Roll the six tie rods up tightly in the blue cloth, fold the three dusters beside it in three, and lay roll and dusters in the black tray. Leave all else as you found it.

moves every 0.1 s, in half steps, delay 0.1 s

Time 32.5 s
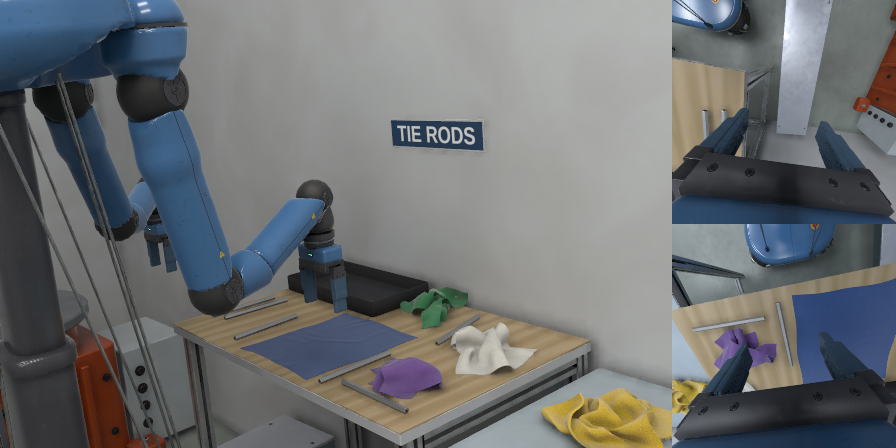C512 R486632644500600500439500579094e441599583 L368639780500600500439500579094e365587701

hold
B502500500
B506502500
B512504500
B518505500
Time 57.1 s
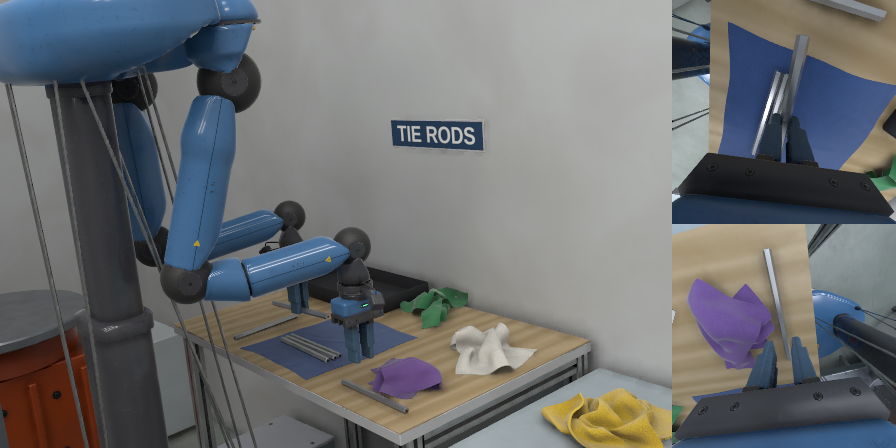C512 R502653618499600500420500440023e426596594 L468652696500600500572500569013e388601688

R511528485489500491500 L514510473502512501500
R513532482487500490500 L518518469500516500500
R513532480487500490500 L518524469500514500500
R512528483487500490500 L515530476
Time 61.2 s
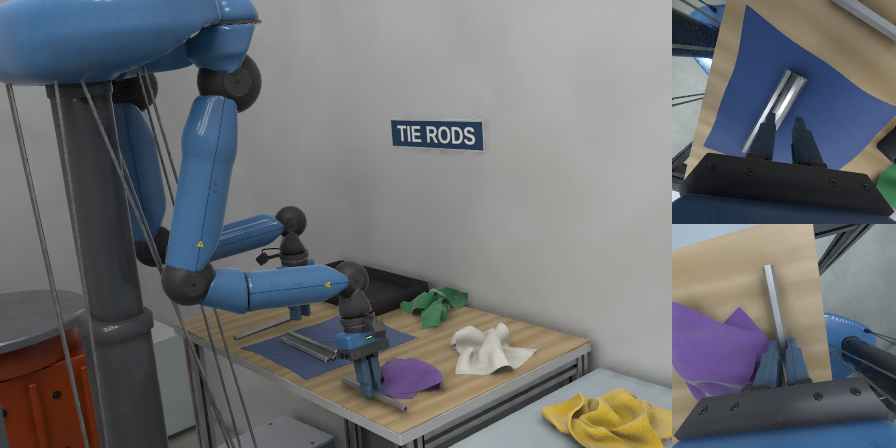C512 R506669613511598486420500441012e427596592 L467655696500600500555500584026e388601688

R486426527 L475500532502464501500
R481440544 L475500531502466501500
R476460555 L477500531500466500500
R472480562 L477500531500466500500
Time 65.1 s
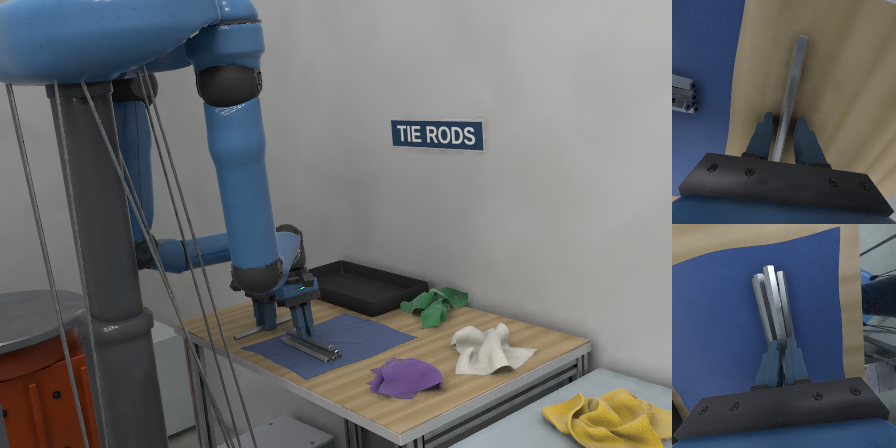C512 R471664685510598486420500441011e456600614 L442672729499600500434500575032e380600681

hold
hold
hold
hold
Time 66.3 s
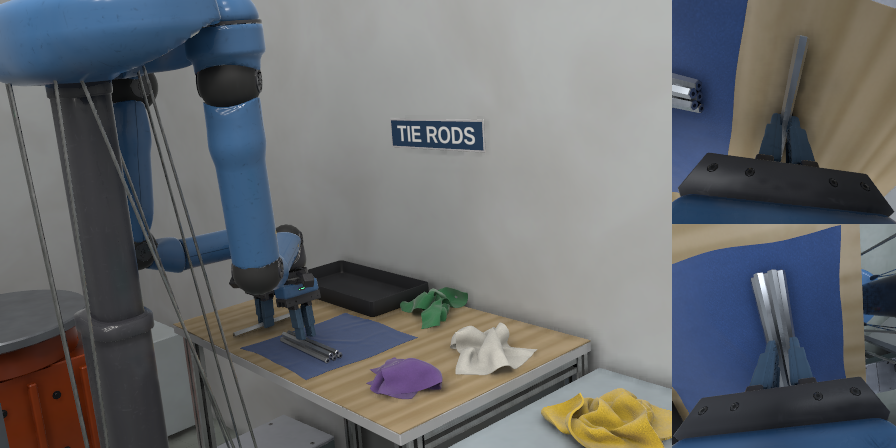C512 R471663685510598486420500441018e456600614 L442669729500600500436500577013e380600681

R510460458505500502503 L506426492500522500500
R513476440506500505500 L509438484500522500500
R516494430505498504504 L514456478500522500500
R516502429505500504500 L514470478500528500500
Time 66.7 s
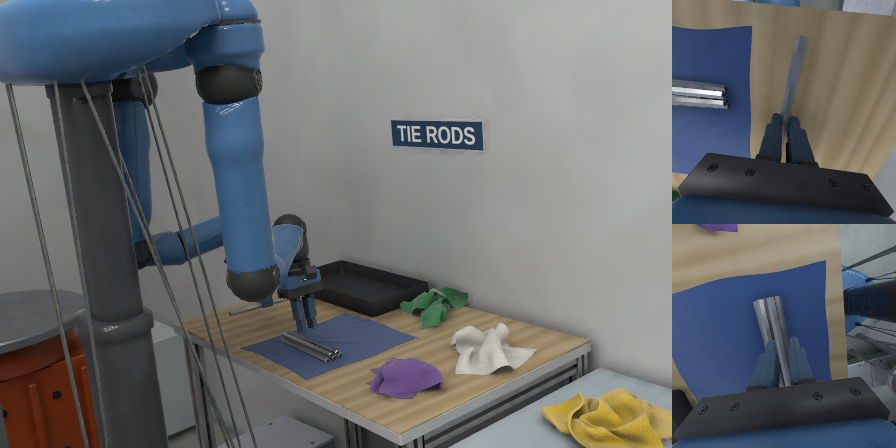C512 R473656675508599490420500440019e455601604 L444655727500600500449500586013e378600681

R517502431506500505500 L513480480500532500500
R517502431506500505500 L514488478500534500500
R516502430506500505503 L518490475500534500500
R516502430507500503500 L519492471500534500500
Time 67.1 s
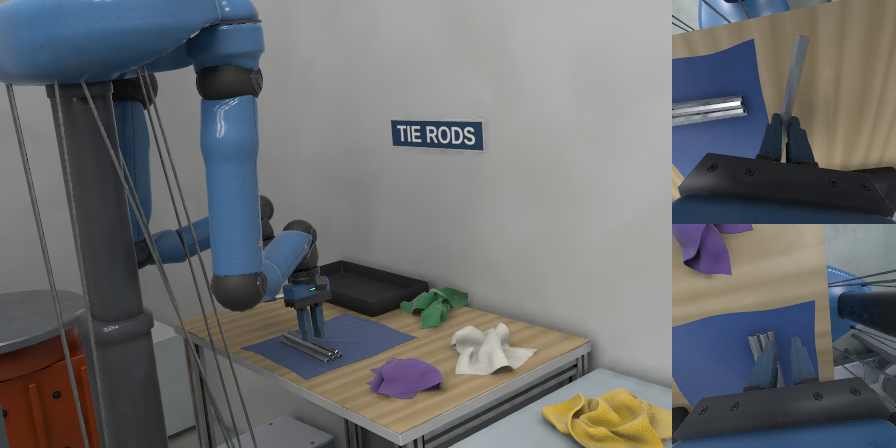C512 R477656661504600494420500440022e451600588 L447651722500600501469499595013e378600682

R517502433505500502500 L520494470500534500500
R513502440505500504500 L521496468498534499500
R510502454 L521498468497534501500
R507502475502500501500 L520498470499534502500
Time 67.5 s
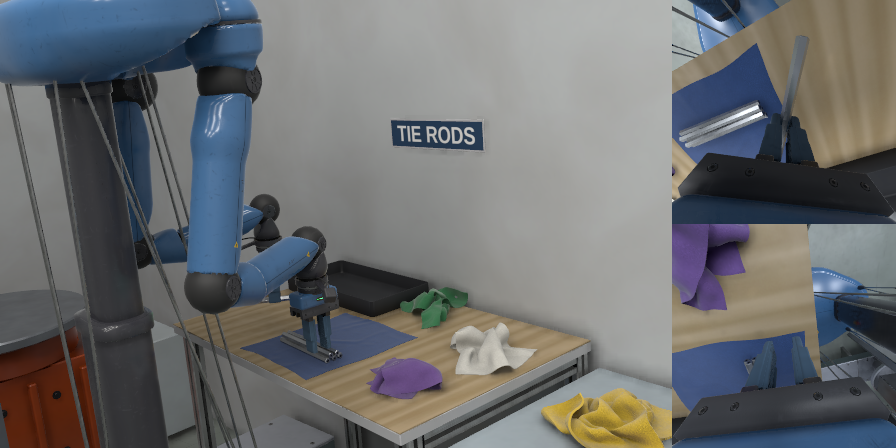C512 R480657645500600500420500440025e441596577 L452650715500600500498500600013e378600684

L520498470500534500500
L521496468498534499500
L522496466498534499500
L522496466500534500500
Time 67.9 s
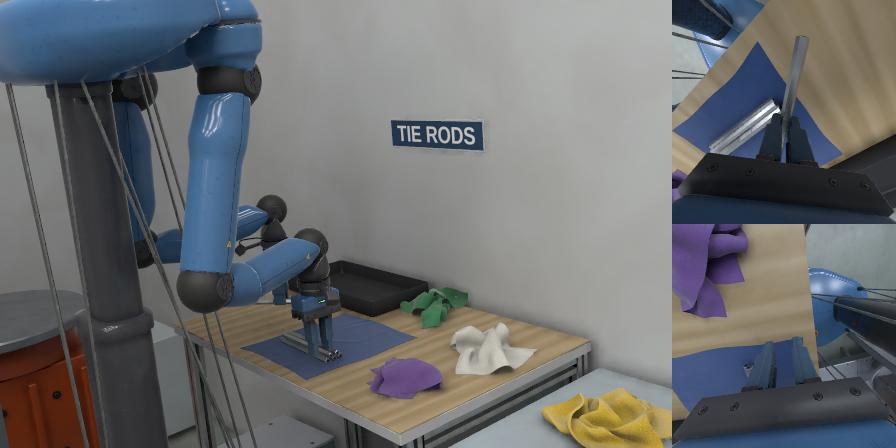C512 R481657643500600500420500440025e438595576 L457649708499600500525500597013e380601685

L521498468500534500500
L520500470500534500500
L520500470500534500500
L522502470498534499500
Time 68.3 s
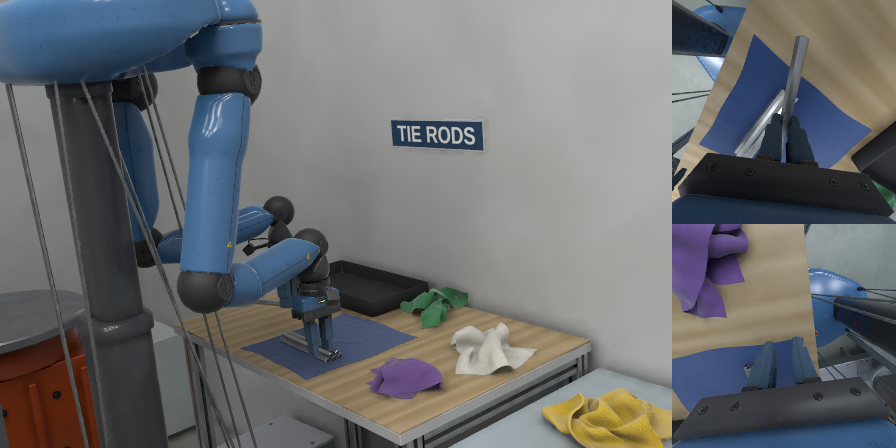C512 R481657643500600500420500440025e438595576 L461649700499600501550500587013e383601687

L520506470498532499500
L521512468500528500500
L524516467500524500500
L524522467500522500500
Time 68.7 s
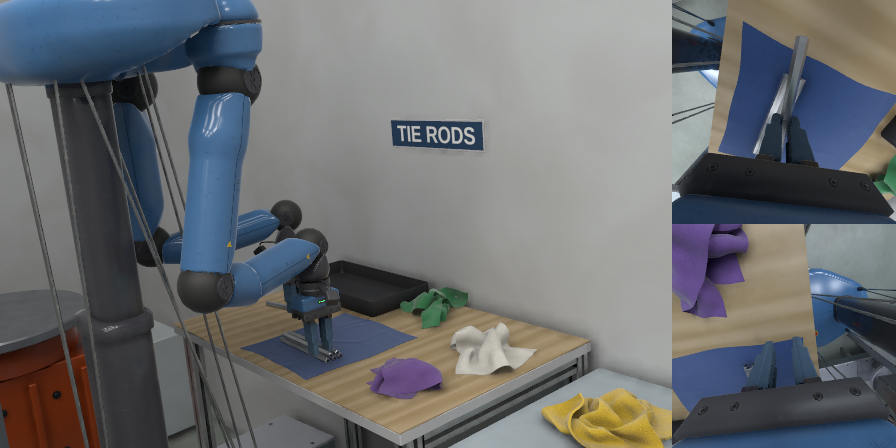C512 R481657643500600500420500440025e438595576 L465651694499600501567500575013e387601688

L523526469498520499500
L521528472498516499500
L519526478500514500500
L510514487
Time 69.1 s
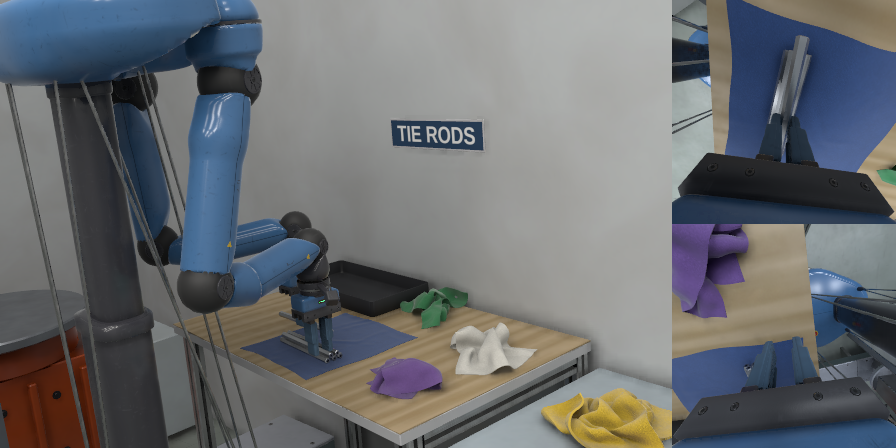C512 R481657643500600500420500440025e438595576 L471657687499600500578500562013e391601688

hold
hold
hold
hold
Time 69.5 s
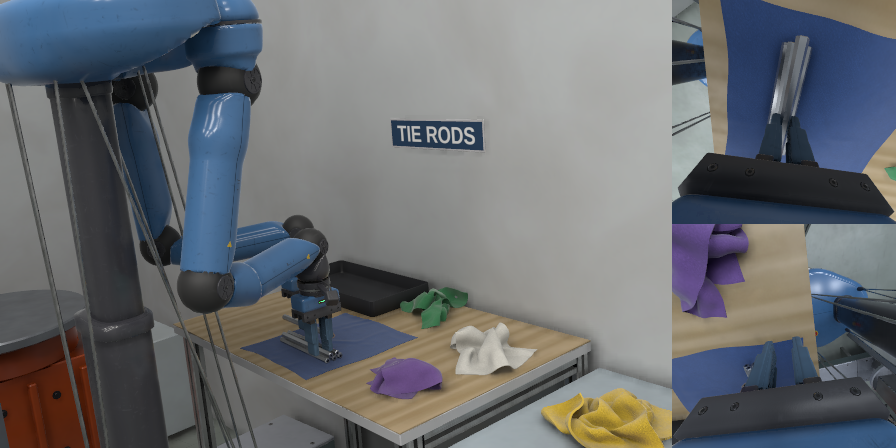C512 R481657643500600500420500440025e438595576 L472658686499600500579500561013e392601688

L500510500
L500520500
L500522500
L500522500
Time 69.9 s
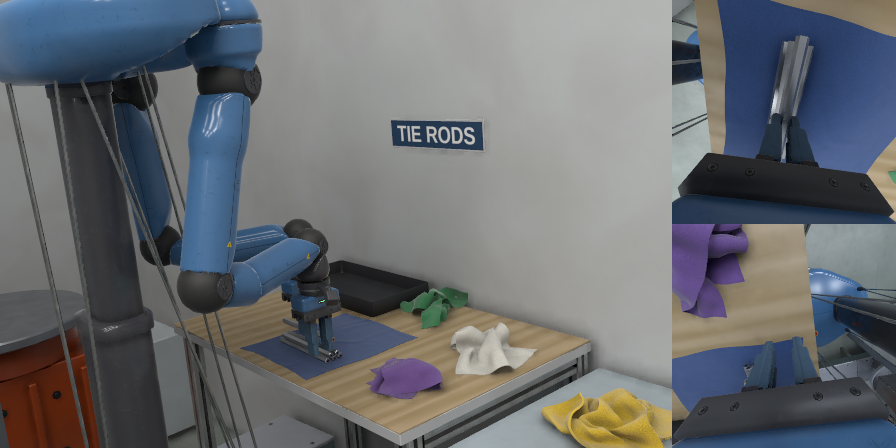C512 R481657643500600500420500440025e438595576 L472661686499600500579500561013e392601688

L500522500
L500522500500500500510
L500512500500500500508
L500502500
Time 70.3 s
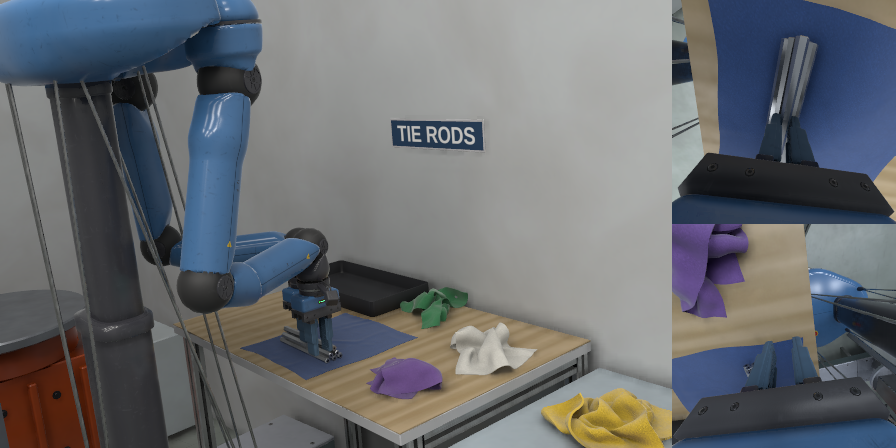C512 R481657643500600500420500440025e438595576 L472666686499600500579500561013e393601688

hold
hold
hold
hold
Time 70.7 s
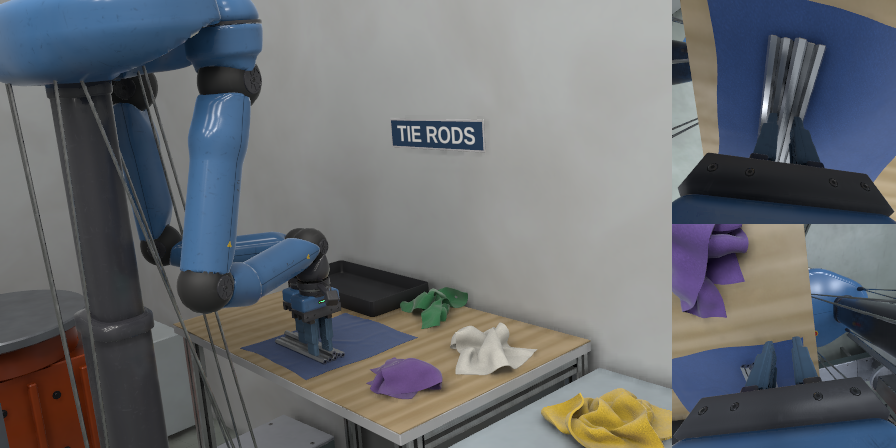C512 R481657643500600500420500440025e438595576 L472666686499600500579500561021e393601688

hold
hold
hold
R497498501
R490502507
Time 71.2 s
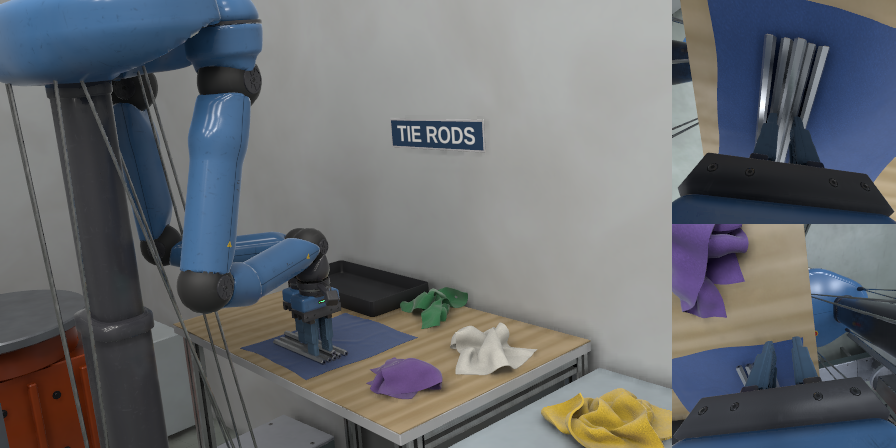C512 R481657643500600500420500440025e438595576 L472666686499600500579500561021e393601688

R484506512 L500496500
R481506513 L497482501
R480504515 L493466501
R480506515 L472460503
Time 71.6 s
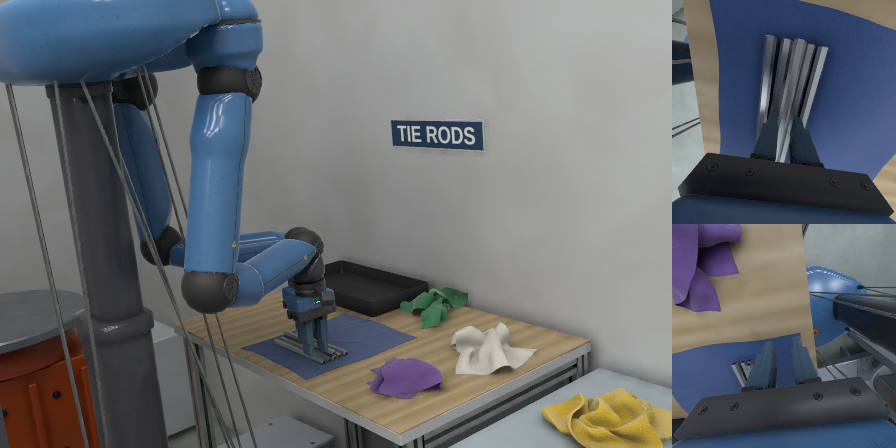C512 R478658645500600500420500440025e440595575 L472664686499600500579500561021e392601688

R480506515500500500503 L448464508500500500504
R478506514 L434480510
R478506514 L427496511500500500506
R481510513 L423502512
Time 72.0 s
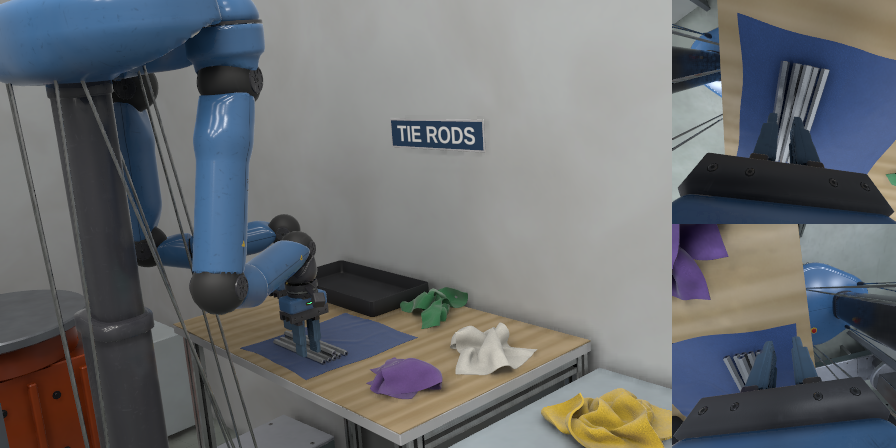C512 R474659648501600500420500440025e444596575 L464658687500600500579500561021e382601688

R483512514 L424504512
R484514512 L434512510
R486518511 L444522508
R490520509 L461530504
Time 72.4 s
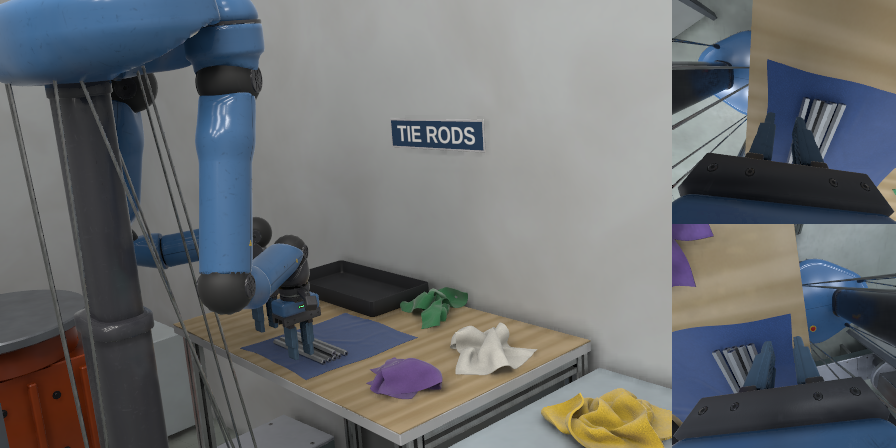C512 R469662652501600500420500440028e447596575 L446659690500600500579500561027e366598687

R490522507 L476534500
R493522506 L487536499
R496522505 L492534499
L496520498
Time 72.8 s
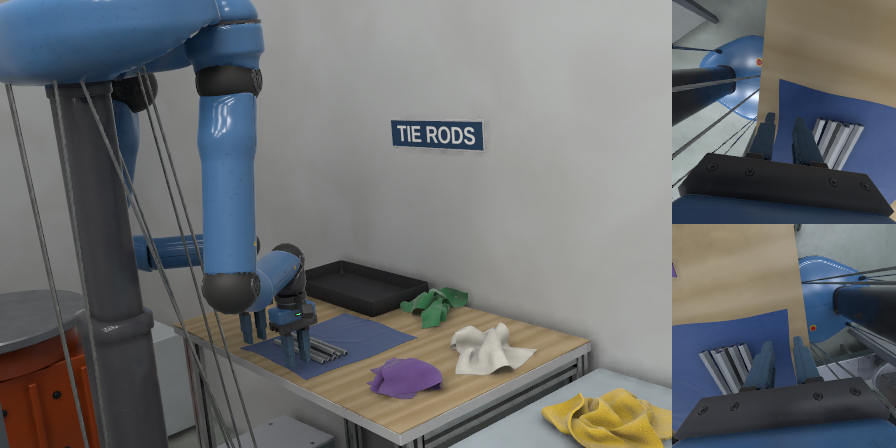C512 R467667653501600500420500440028e449597577 L440666690499600500579500561027e361597687

hold
R498500499
R498500499
R500500500 L502500501
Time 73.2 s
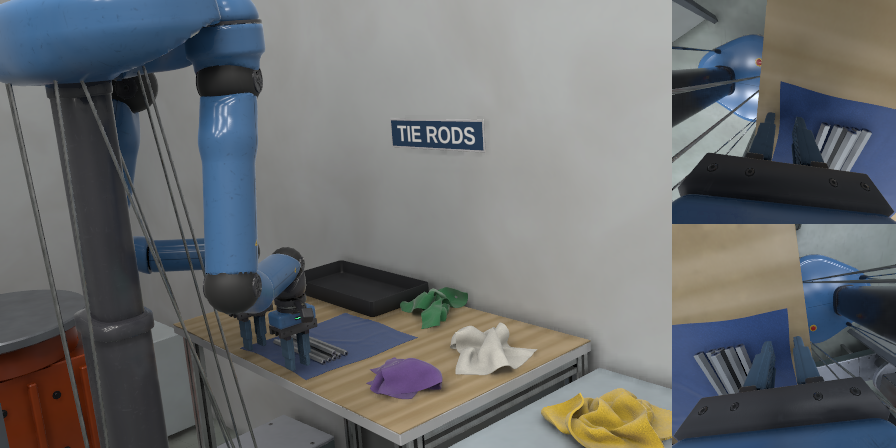C512 R467669654500600500420500440028e449597577 L439669690499600500579500561027e361597687

R505504504 L505504504
R508510506 L509508509
R508512506 L509512509
R506512505 L508512506
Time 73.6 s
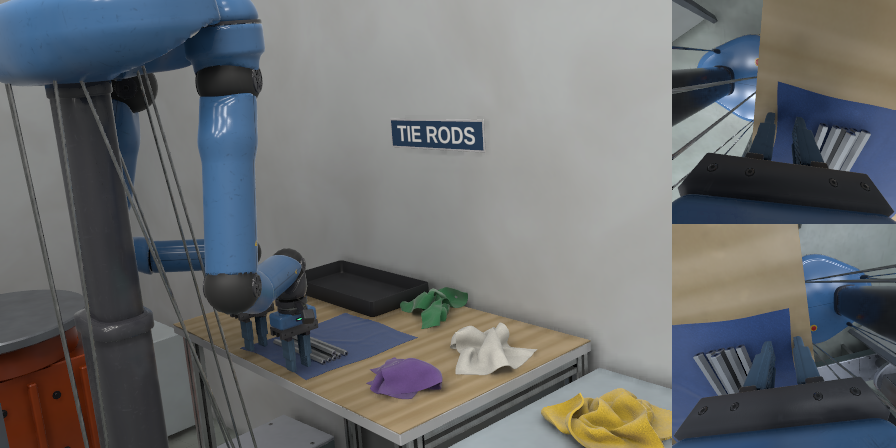C512 R467670654500600500420500440028e449597578 L440669691499600500579500561027e362597687

R505510504 L505510502
R502508501 L502508501
R500506500 L500506500
hold
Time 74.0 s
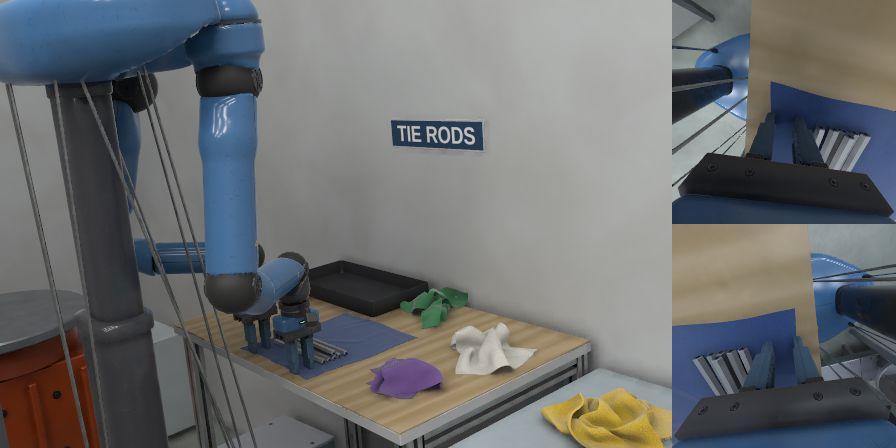C512 R469672655500600500420500440028e449598579 L441672692499600500579500561027e363597686

hold
R502506501500500500496 L501504503500500500497
R502506501500500500492 L501504503500500500494
R504506502 L503504503500500500494
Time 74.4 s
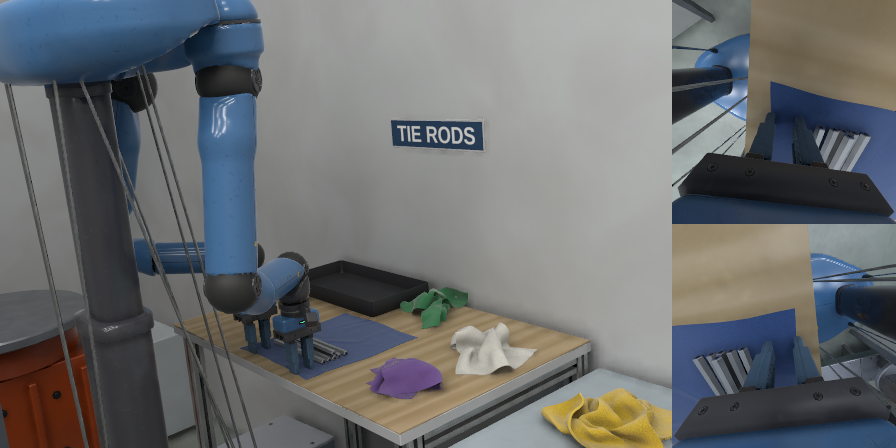C512 R469672655500600500420500440028e449598580 L441672692500600500579500561027e364597686

R505506502500500500490 L505504504500500500490
R505506502
R505506502501500498495 L503504503500500500491
R505506502 L505504504
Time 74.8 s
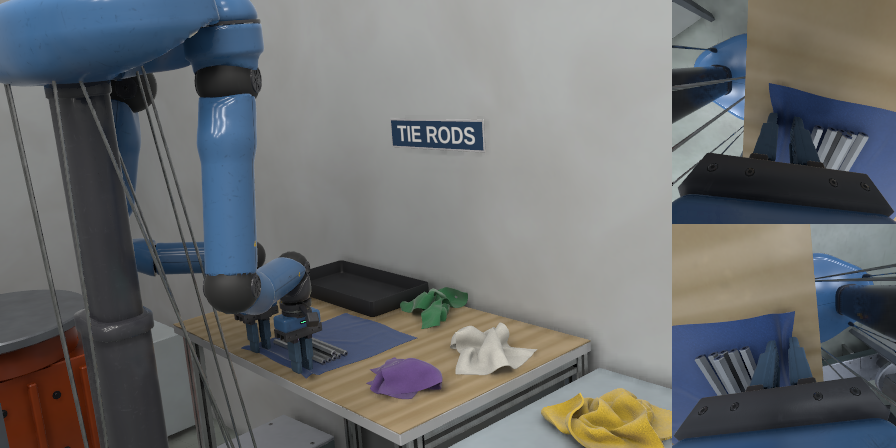C512 R469672656500600500420500440017e449598580 L442672692500600500579500561021e364598686

R504506502500500500496 L505504504500502500492
R505506502
R505506502500500500497 L503504503500500500497
R505506502
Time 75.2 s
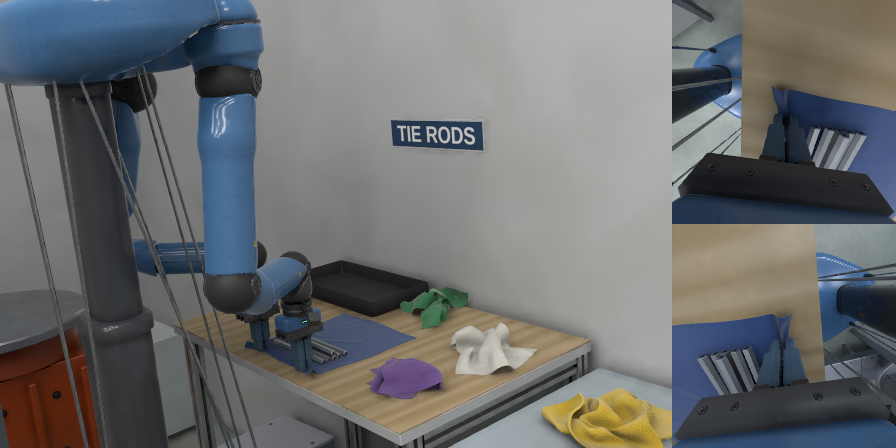C512 R470672656500600500420500440008e449598581 L443672693500600500580500560008e365598686

R504506502 L503504503
R504506502 L503504503
R505506502 L503504503
hold
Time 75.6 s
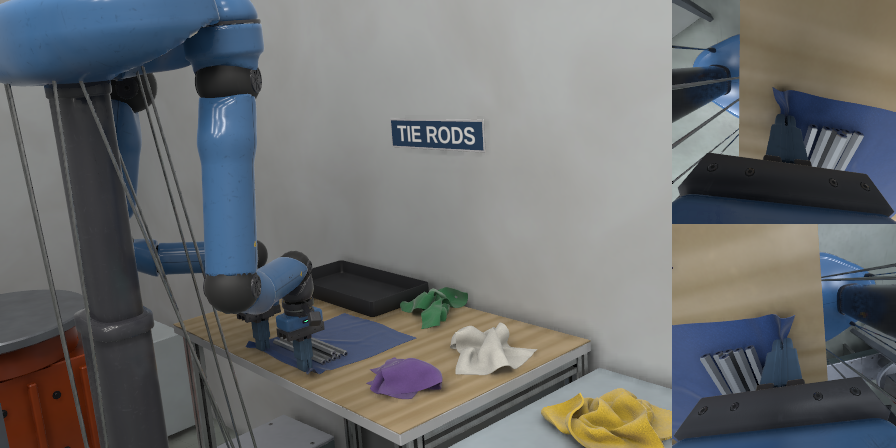C512 R470672657500600500420500440002e449598581 L443672693500600500580500560002e365598686

hold
hold
L502504501
hold
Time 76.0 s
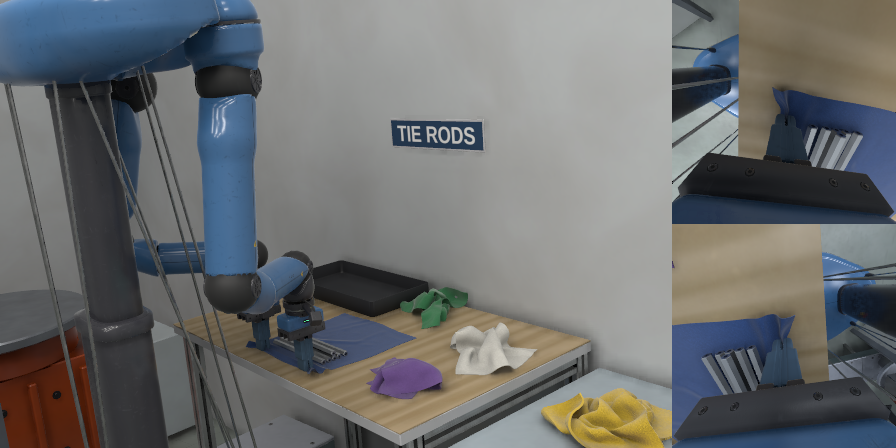C512 R471672657500600500420500440002e449598582 L443672693500600500580500560002e366598686

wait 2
R504496502 L503494503
R505486502 L506484505
R508478506 L508478506
R508476506 L508476506
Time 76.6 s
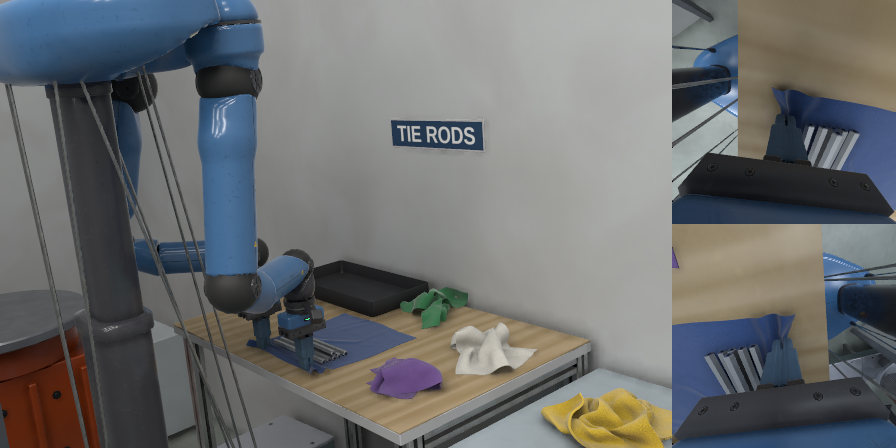C512 R471671657500600500420500440002e449598582 L444670694500600500580500560002e366598686

R510476507 L508476506
R511478509 L509478509
R513480510 L513480510
R515482511 L515482511
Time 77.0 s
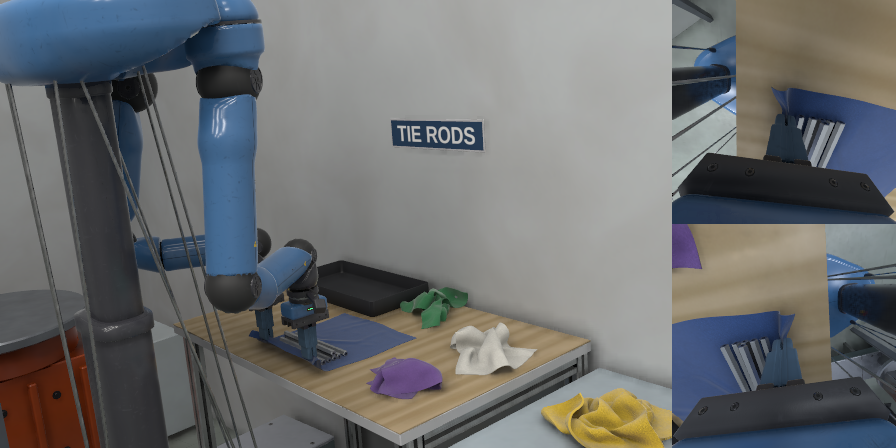C512 R474665659500600500420500440002e449599583 L446665695500600500580500560002e367599685

R515482511 L515484511
R515482511498500499500 L514482513
R515482511 L514482513
R515482511 L513482510
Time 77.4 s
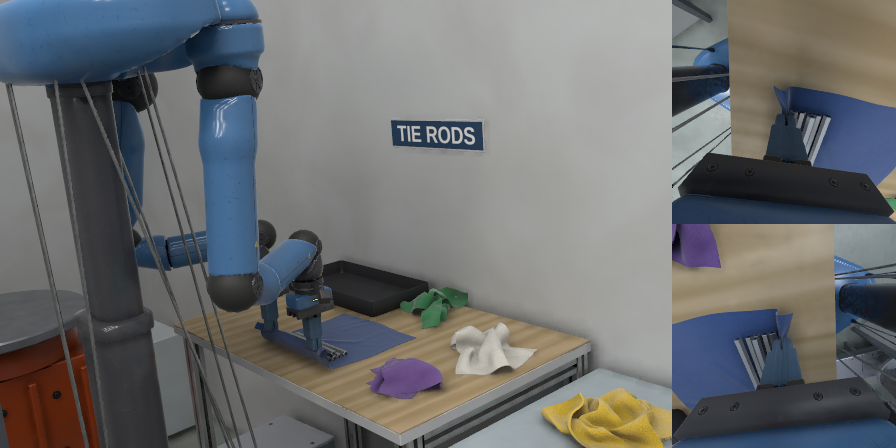C512 R477661662500600500420500440002e449599587 L450661698500600500580500560002e371599685

R513482510 L515480511
R515482511 L515482511
R515482511 L515482511
R515482511 L515482511
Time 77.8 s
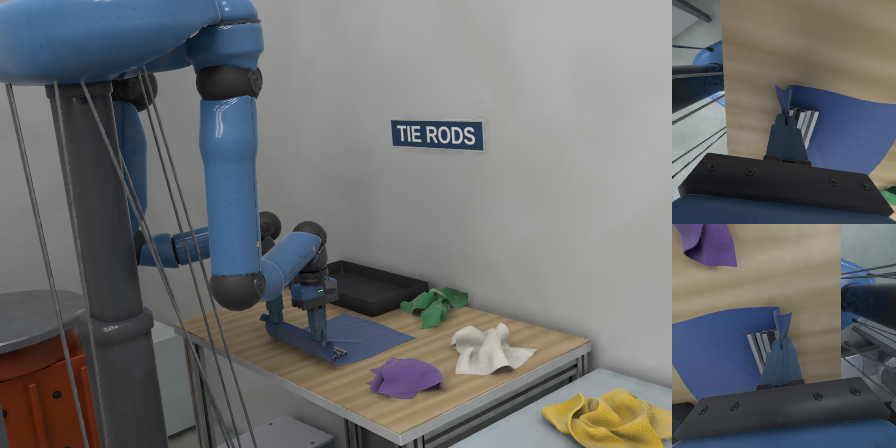C512 R480657664500600500420500440002e450600590 L453657700500600500580500560002e374600685

R515482511 L514482513
R515482511 L514482513
R515482511 L515482511
R515482511 L515482511
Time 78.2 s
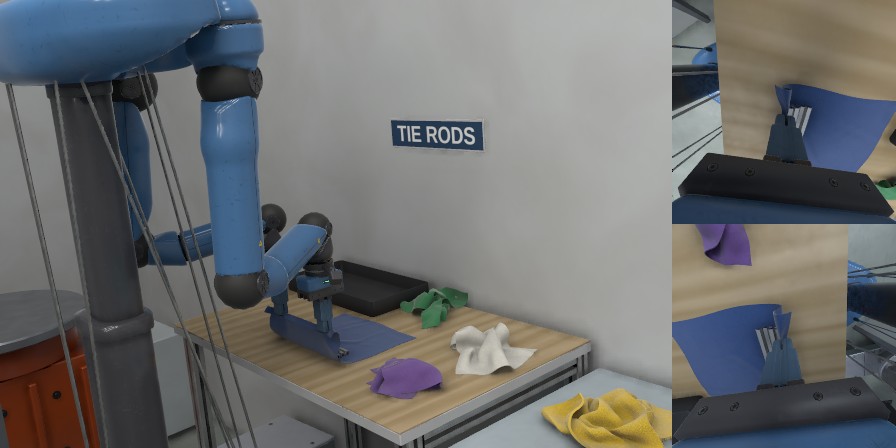C512 R483653667500600500420500440002e451601594 L456653703500600500580500560002e378600686

R517482512 L515482511502500501500
R517482512 L517482512
R515482511 L514484513
R513484510 L514486513
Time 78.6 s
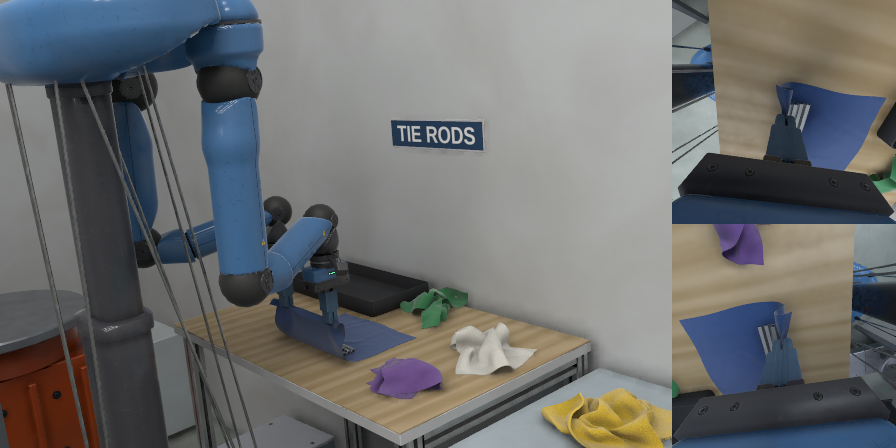C512 R487649669500600500420500440002e453601598 L460649706500600500580500560002e383601687

R508492506 L508490506
L502496501
R500498500
hold
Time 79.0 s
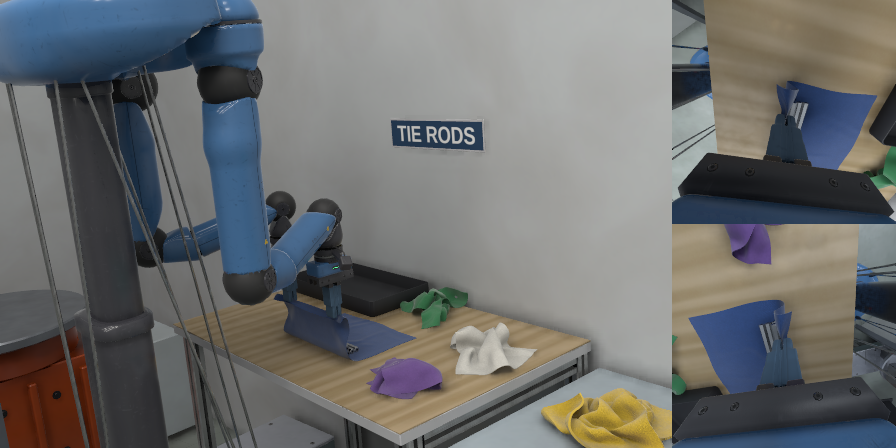C512 R489647671500600500420500440002e454601600 L462647707500600500580500560002e385601687

hold
hold
hold
hold
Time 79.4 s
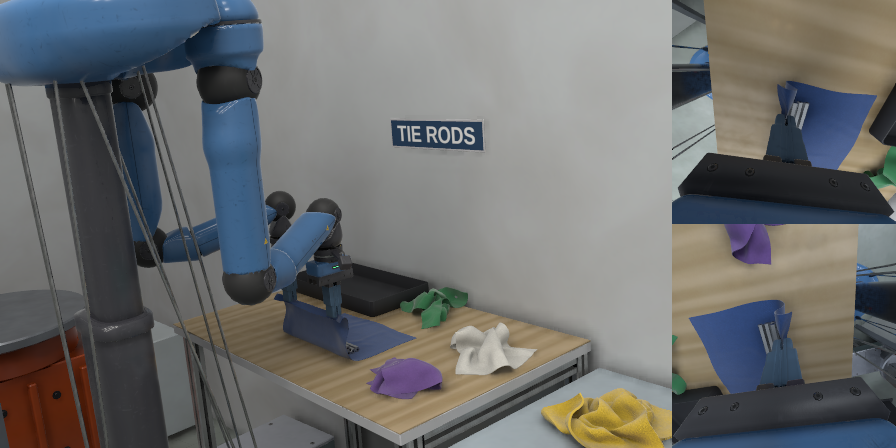C512 R489647671500600500420500440002e454601600 L461647707500600501580500560002e385601687

hold
R508502506 L508502508
R517504512 L516504514
R519506515 L519504515
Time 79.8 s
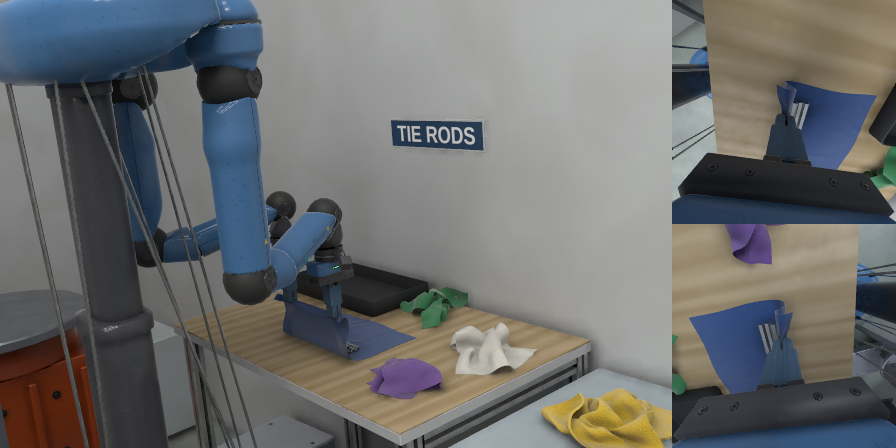C512 R489647671500600500420500440002e454601601 L462648708500600501580500560002e386601687

R521506516 L519506515
R519506515 L521506516
R518506513 L519506515
R518508513 L518508514
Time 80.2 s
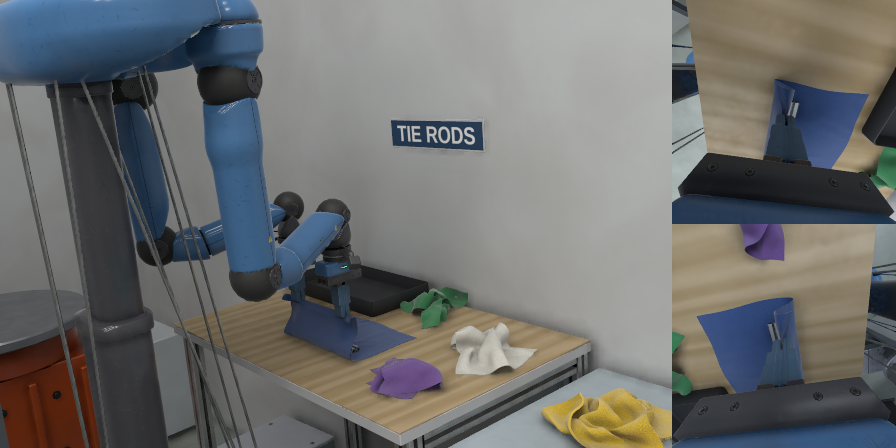C512 R494649675500600500420500440002e456601605 L467649711499600500580500560002e391601689

R518510513 L516510514
R517514512 L514514513
R515516511 L515516511
R513518510 L515518511
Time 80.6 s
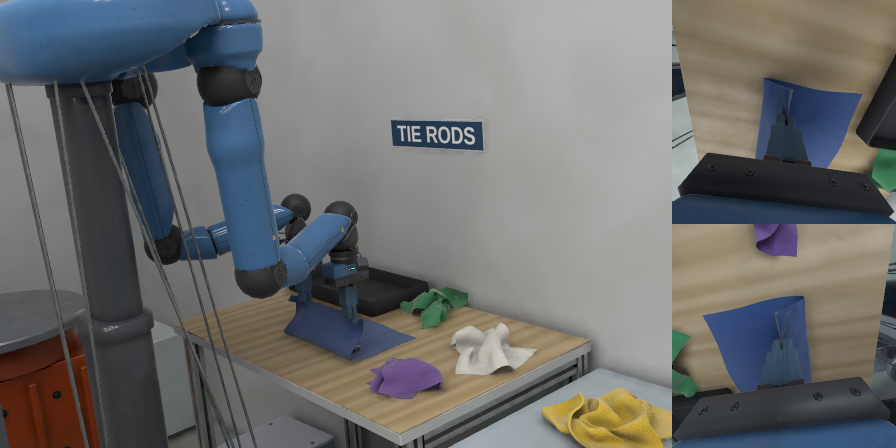C512 R498651678500600500420500440002e459601609 L470651714499600500580500560002e395601690

R513518510 L513518510
R513518510 L511518509
R513518510 L511520509
R512520508 L511520509
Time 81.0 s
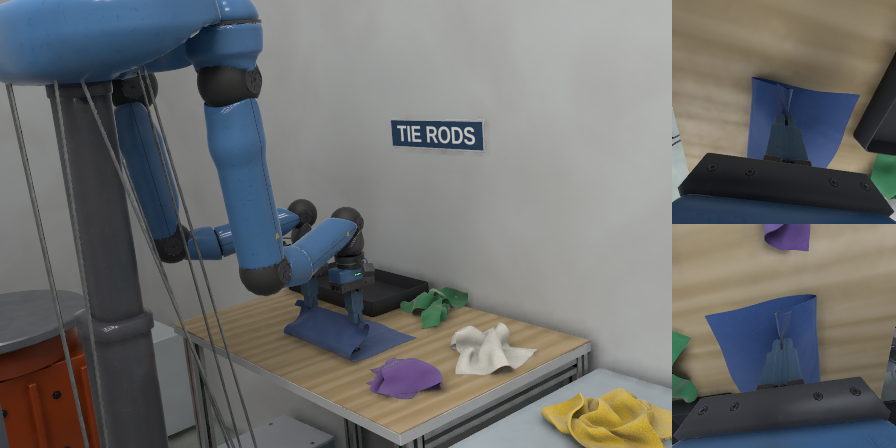C512 R501656680500600500420500440002e460601612 L474656717499600500580500561002e398601691

R510522507 L509520509
R506522505 L506522505
R505522502 L505524504
R504524502 L503524503
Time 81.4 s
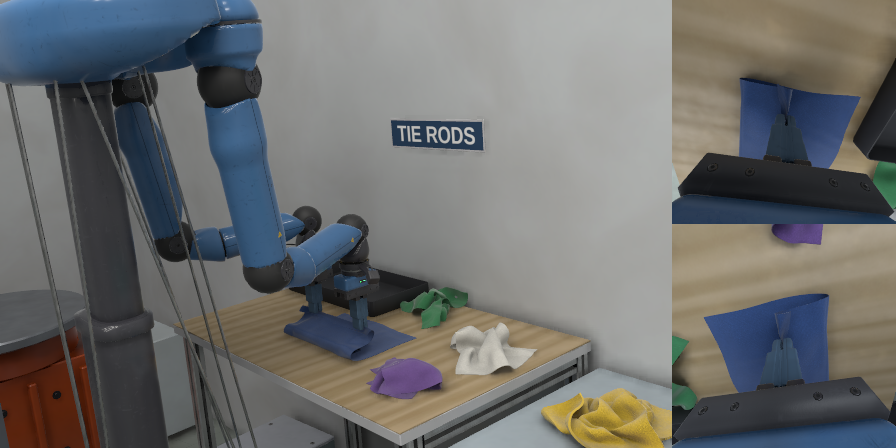C512 R503661682500600500420500440002e462600614 L476661718499600500580500560002e400600692

R502526501 L501524503
R500524500 L500524500
R498524499 L498524499
R498524499 L496524498
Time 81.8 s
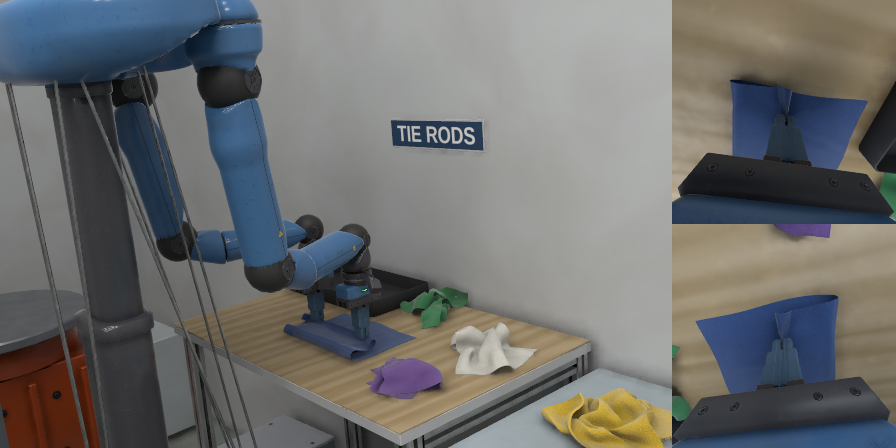C512 R504666682500600500420500440002e462600614 L476666719499600500580500560002e401600692

R497520497 L496522498
R495512496 L495514498
R495504496 L495502496
R494500495 L494498495
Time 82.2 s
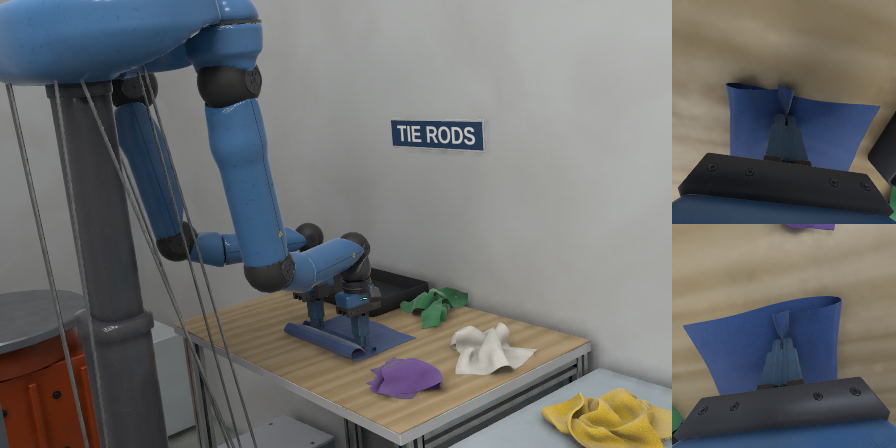C512 R503671682500600500420500440002e462600614 L475671718500600500580500560002e401600692

R494500495 L493500497
R494500495 L493500497
R494500495 L494500495
R494500495 L494500495
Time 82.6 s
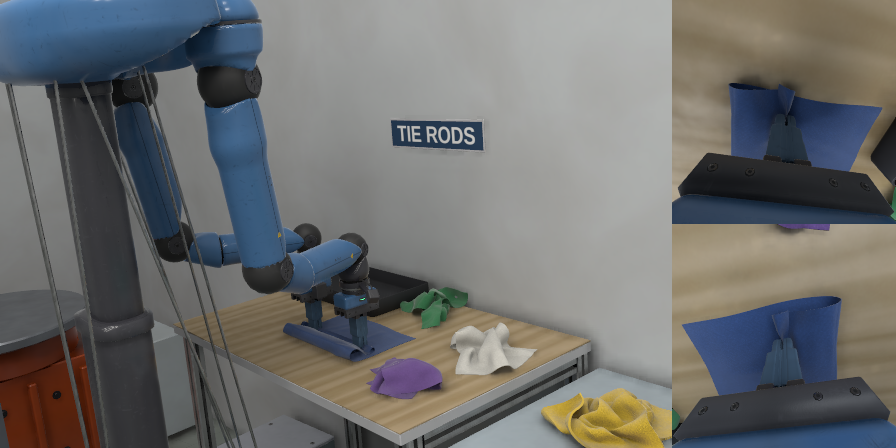C512 R502671681500600500420500440002e461600613 L474671717500600500580500560002e399600692

R494500495 L495500496
R495500496 L494500495
R495500496 L494500495
R494500495 L493500497
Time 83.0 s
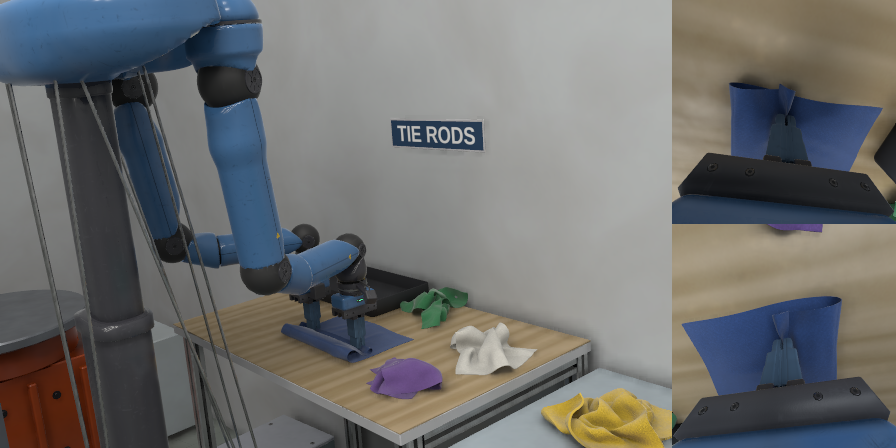C512 R501671680500600500420500440002e460601612 L473671716500600501580500560002e398601691

R494500495 L495500498
L496500498
R499500497
L498500499
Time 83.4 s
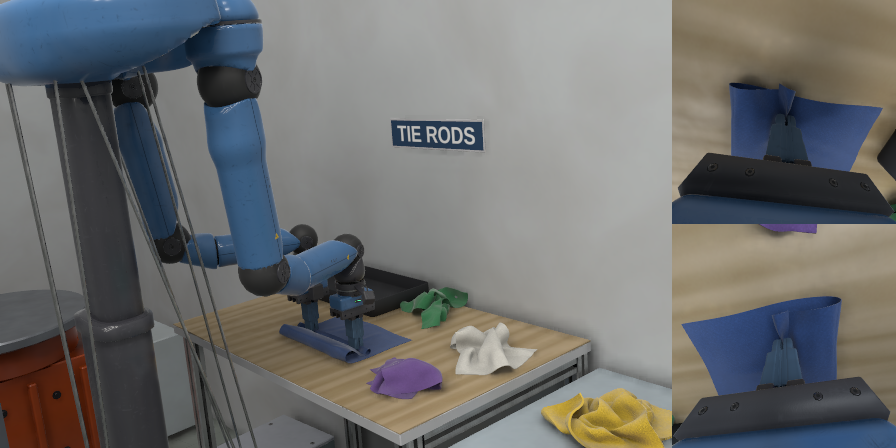C512 R499671679500600500420500440002e460601611 L472671716500600501580500560002e397601691

hold
R500500500500500500506 L500500500500500500506
R502500501 L502498501
R504498502500500500510 L503498503500500500510
R505498502 L503498503
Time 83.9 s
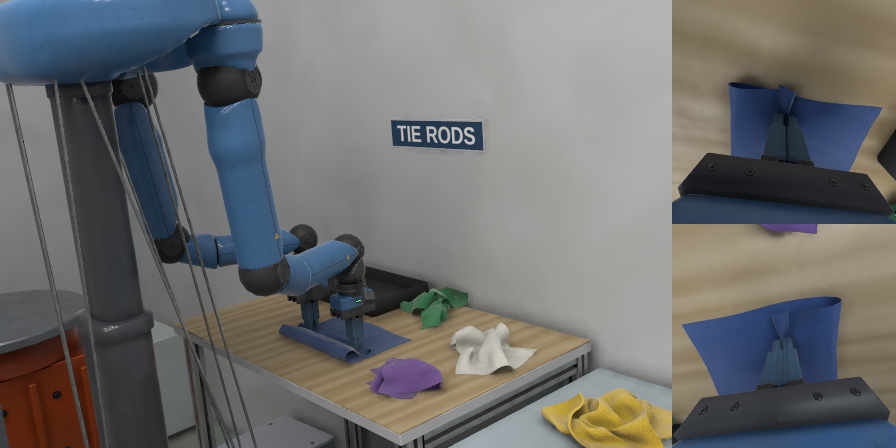C512 R500671679500600500420500440002e460601611 L472671716500600500580500560006e397601691

R505498504500500500509 L505500502500500500504
R503498503 L505498502
R503498503 L503496503
R503496503 L503496503
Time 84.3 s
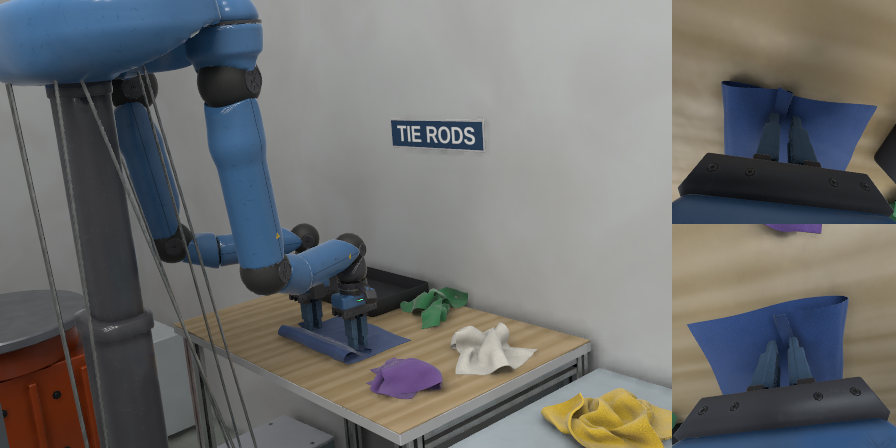C512 R501670680500600500420500440016e460601612 L473670717500600500580500561016e398601691

R503494503500500500506 L504496502500500500506
R505486502 L504488502
R505476502500500500504 L504476502500500500504
R503472503 L505470502
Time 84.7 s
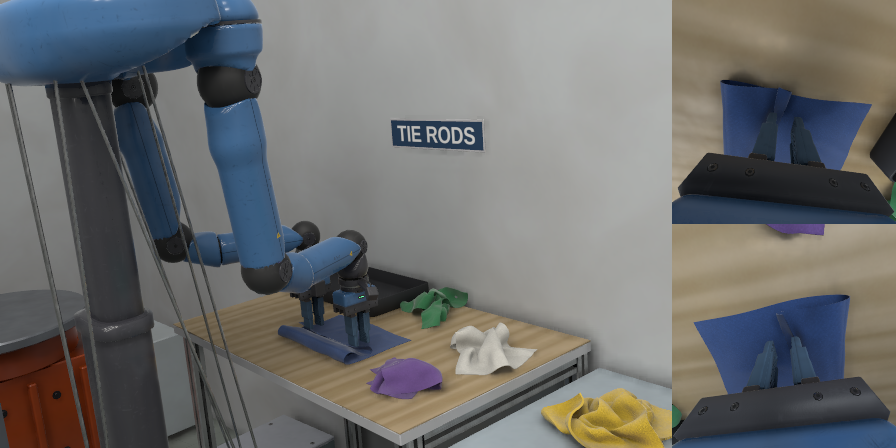C512 R502668681500600500420500440027e461600612 L474668717500600500580500561026e399601691

R501472503500500500508 L504472502500500500509
R497476501 L502476496
R489480500500500500513 L498480490500500500513
R483486499 L494486484
